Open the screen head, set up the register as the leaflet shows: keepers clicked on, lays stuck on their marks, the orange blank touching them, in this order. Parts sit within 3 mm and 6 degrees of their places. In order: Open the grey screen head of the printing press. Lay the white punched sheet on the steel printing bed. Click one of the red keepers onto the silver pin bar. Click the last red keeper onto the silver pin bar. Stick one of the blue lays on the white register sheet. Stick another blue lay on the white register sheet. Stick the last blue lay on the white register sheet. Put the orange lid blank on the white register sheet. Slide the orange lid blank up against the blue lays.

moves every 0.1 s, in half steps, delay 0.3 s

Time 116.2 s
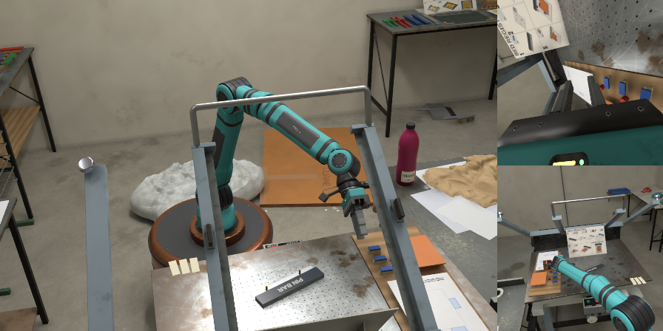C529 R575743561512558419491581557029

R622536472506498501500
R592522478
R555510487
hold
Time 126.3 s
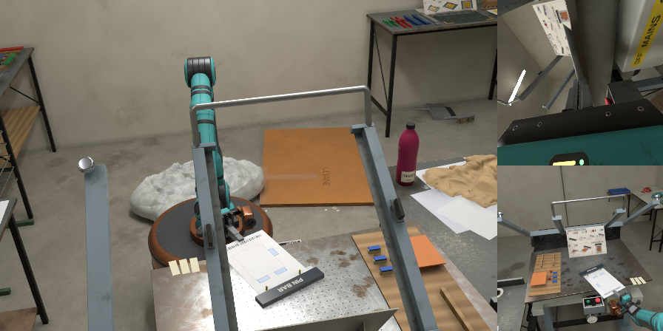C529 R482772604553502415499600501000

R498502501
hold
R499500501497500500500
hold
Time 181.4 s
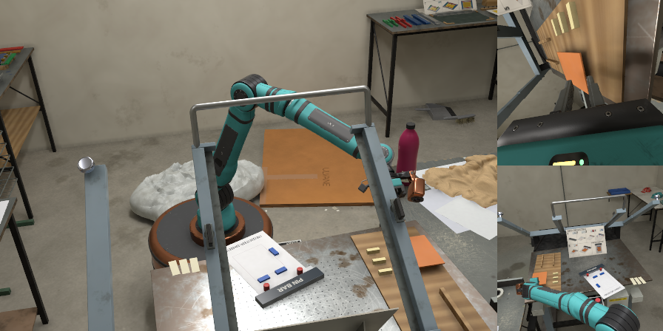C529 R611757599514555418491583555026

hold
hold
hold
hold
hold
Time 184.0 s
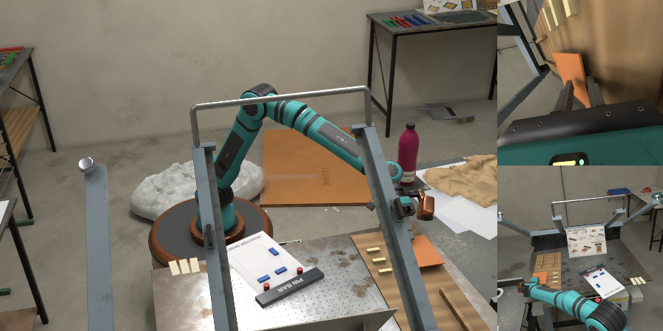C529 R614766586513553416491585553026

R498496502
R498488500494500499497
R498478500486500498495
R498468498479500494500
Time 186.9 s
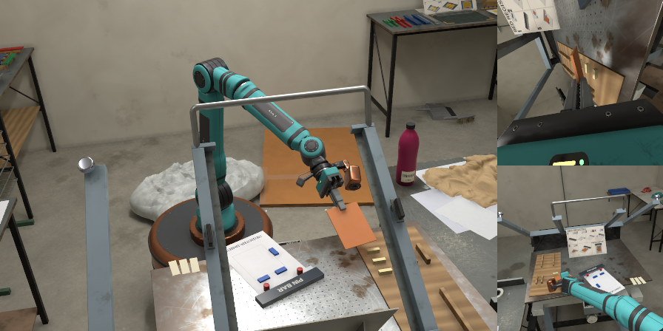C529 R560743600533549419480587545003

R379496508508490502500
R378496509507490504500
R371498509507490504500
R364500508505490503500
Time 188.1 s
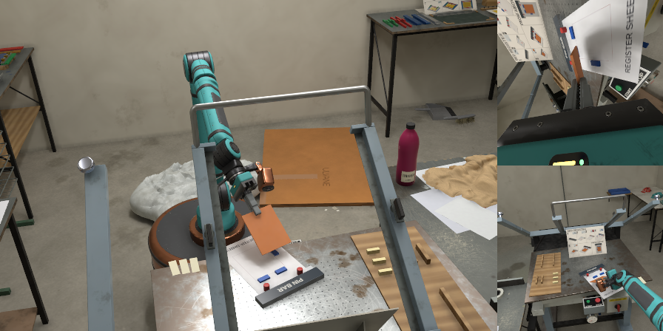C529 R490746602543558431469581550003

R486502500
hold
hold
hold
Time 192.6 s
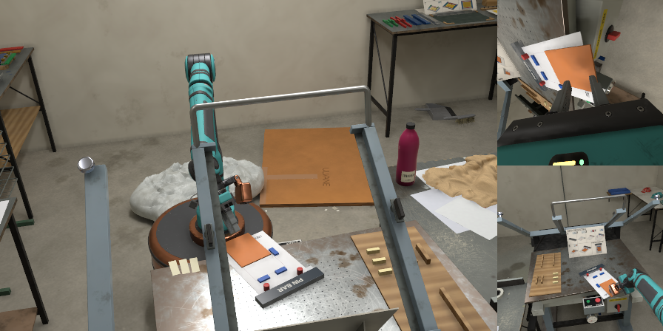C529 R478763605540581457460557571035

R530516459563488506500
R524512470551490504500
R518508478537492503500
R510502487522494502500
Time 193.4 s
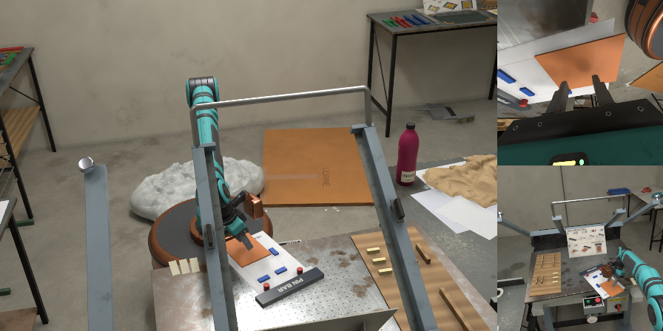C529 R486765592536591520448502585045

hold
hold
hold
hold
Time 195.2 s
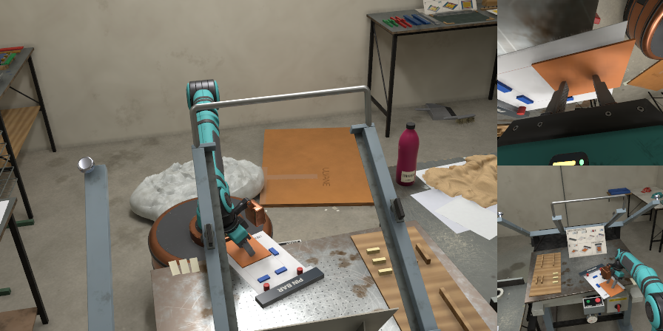C529 R487771590536591522447501585046

R529500461
R529500461
R529500461498498499500
R526500467
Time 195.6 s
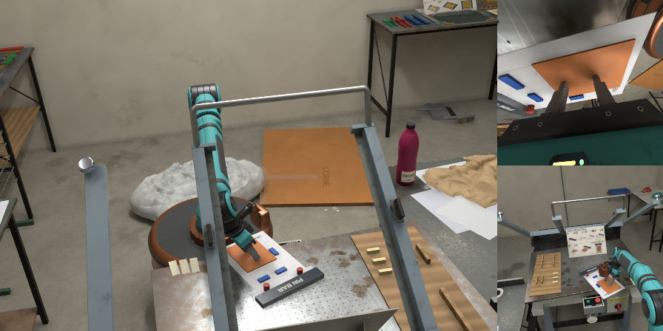C529 R491771584536591522447501585046

R519500477
hold
hold
hold
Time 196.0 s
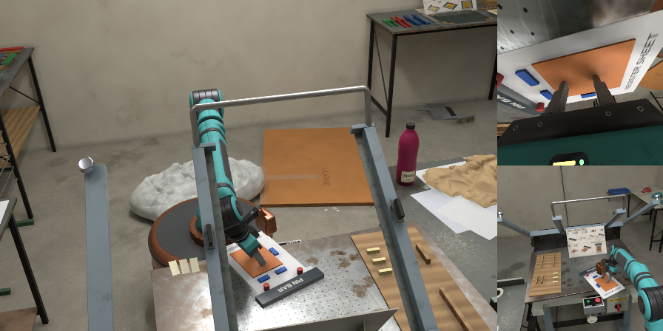C529 R495770578536591522446501584047

hold
R503500502500502500500
R503498502
R506498502
R508498503
R509498501
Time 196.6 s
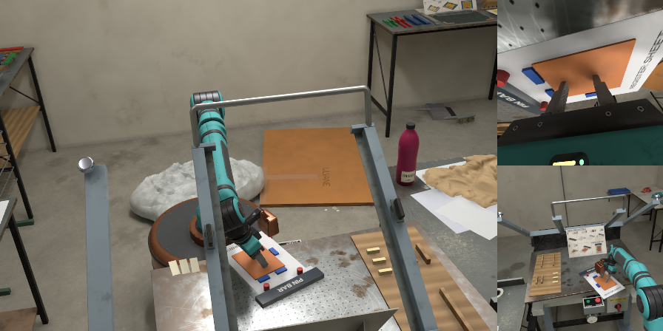C529 R497770576536591522446501584047

R508498498
R507498497
R505498496
hold
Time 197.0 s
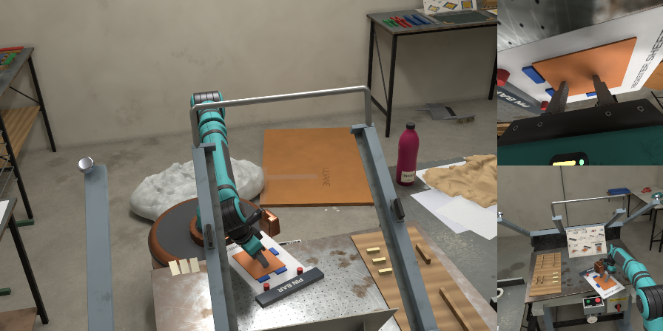C529 R498770576536591522447501585047

R503498499
hold
hold
R502498504500502500500
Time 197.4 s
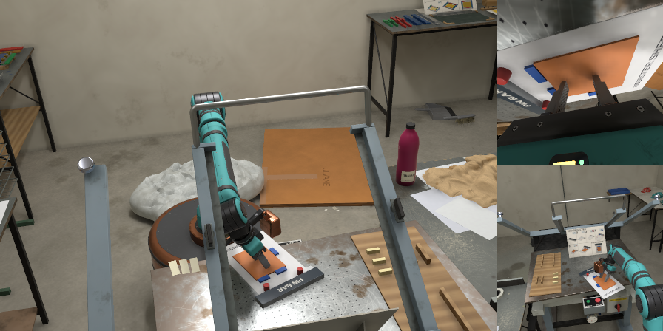C529 R498770575536591522447501585047

R503498507
R504498505
hold
R503498502
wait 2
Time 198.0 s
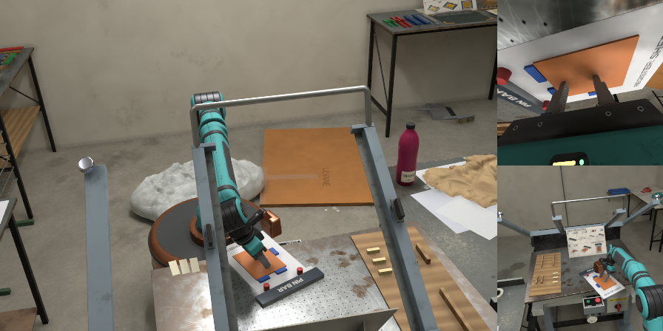C529 R499770576536591522448501585047

R501488503
R500474504
R498456508
R497438512498502499505
R496422518498508499500
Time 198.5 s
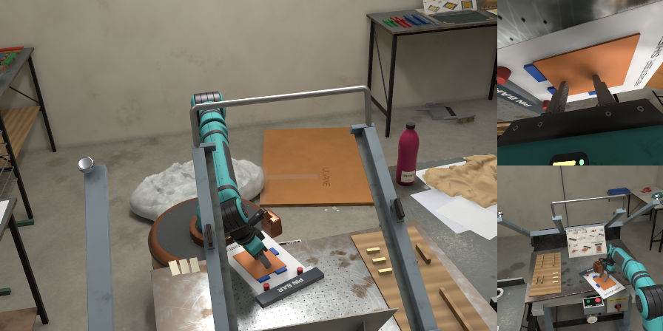C529 R499770576536591522448501585047

R496408526500516500504
R496408535500534500500
R495418541500552500508
R493426548500568500500
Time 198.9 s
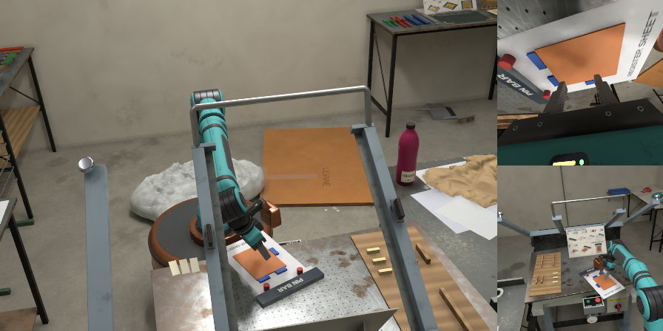C529 R499761577537591521449501586056

R492430551500578500508
R492428552500582500500
R491430553500584500506
R490434549500578498500
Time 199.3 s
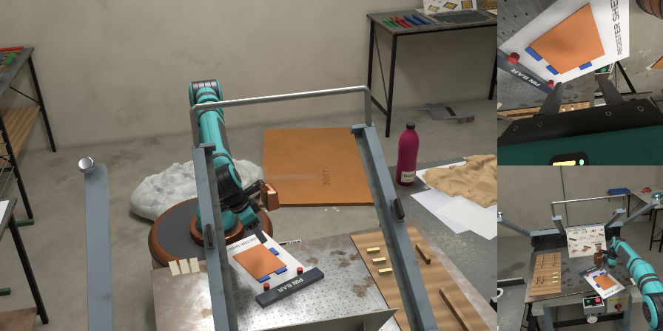C529 R498748583541591510475501597072

R490442544498570498500
R491454534498556498500
R494466526498540500500
R497476518500524500500
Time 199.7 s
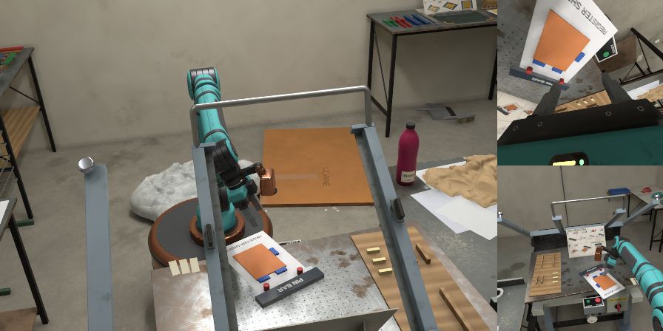C529 R496737592541591490524500597078

R498488512500512500505
hold
hold
hold
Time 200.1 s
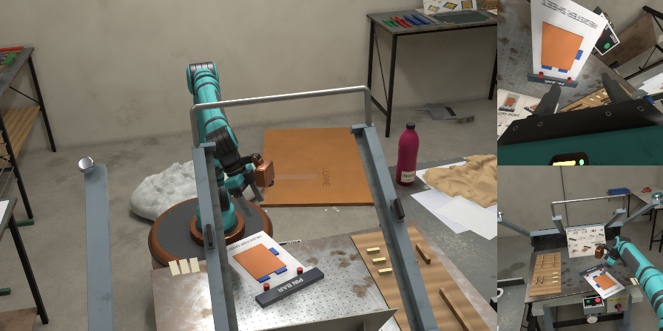C529 R495733595539590482541500591079

hold
hold
R501496502500500500503
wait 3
R499498503500500500496
hold
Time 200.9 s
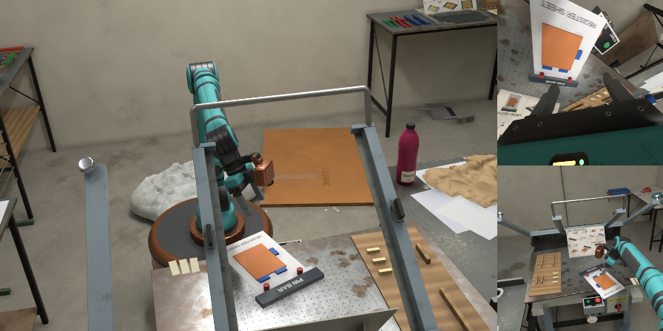C529 R495732595539590482542500591083

hold
hold
hold
hold
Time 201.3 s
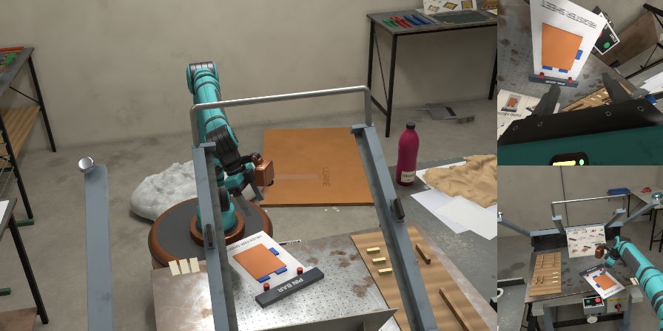C529 R495732595539590482542500591080

hold
hold
hold
hold
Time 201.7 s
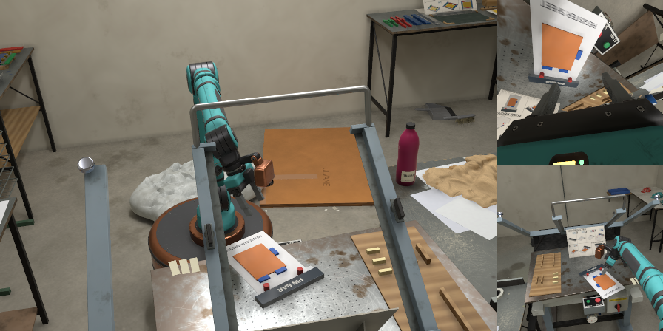C529 R495733595539590482542500591080

done
